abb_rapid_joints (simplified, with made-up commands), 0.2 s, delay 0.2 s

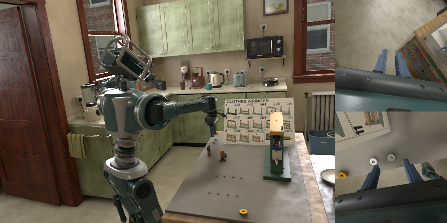R joints 87 12 -101 56 -86 79 103, 585 -89 80, 0 0 -100, -87 -50 0, 56. L joints 118 73 -91 95 -86 75 10, 531 392 386, 63 -16 -76, -25 -97 0, 20. Torso joints 489. Base. Camera -654 -1243 655, 59 77 -23, 78 -62 -10
T_ROB_R: MoveAbsJ [87.2,12.3,-101.2,55.7,-85.6,78.6,103.3], v10, fine, tool0;
T_ROB_R: g_MoveTo 55.5;
T_ROB_L: MoveAbsJ [118.2,73.2,-91.1,95.5,-85.9,75.1,9.6], v10, fine, tool0;
T_ROB_L: g_MoveTo 19.9;
Set_torso [488.9];
Set_base [0.0,0.0,0.0];

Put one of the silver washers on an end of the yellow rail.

T_ROB_R: MoveAbsJ [84.8,11.5,-101.8,53.9,-86.5,76.5,102.6], v80, fine, tool0;
T_ROB_R: g_MoveTo 39.5;
Set_base [0.1,0.2,0.0];
